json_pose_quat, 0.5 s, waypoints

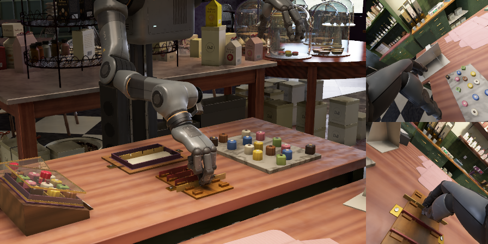R 686 -443 22, 10 -2 -99, 98 -19 11, 0, tips 16 40 123, 24 53 125, 6 53 124, -13 40 63. L 605 -33 328, 0 0 -100, -100 0 0, 96, tips 17 13 122, 29 -106 123, 6 -107 125, -18 -107 121. Camera 1509 -1359 506, -67 69 -27, 72 70 -1
{"right": {"position": [0.686, -0.443, 0.022], "rotation": [0.039, 0.770, 0.636, 0.035], "gripper": 0.000, "thumb": [0.016, 0.040, 0.123], "index": [0.024, 0.053, 0.125], "middle": [0.006, 0.053, 0.124], "ring": [-0.013, 0.040, 0.063]}, "left": {"position": [0.605, -0.033, 0.328], "rotation": [0.000, -0.707, 0.707, 0.000], "gripper": 0.096, "thumb": [0.017, 0.013, 0.122], "index": [0.029, -0.106, 0.123], "middle": [0.006, -0.107, 0.125], "ring": [-0.018, -0.107, 0.121]}}

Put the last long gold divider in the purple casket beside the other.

{"right": {"position": [0.661, -0.438, 0.061], "rotation": [0.039, 0.769, 0.637, 0.037], "thumb": [0.022, 0.070, 0.108], "index": [0.023, 0.036, 0.117], "middle": [0.006, 0.039, 0.117], "ring": [-0.013, 0.041, 0.057]}, "left": {"position": [0.606, -0.033, 0.328]}}
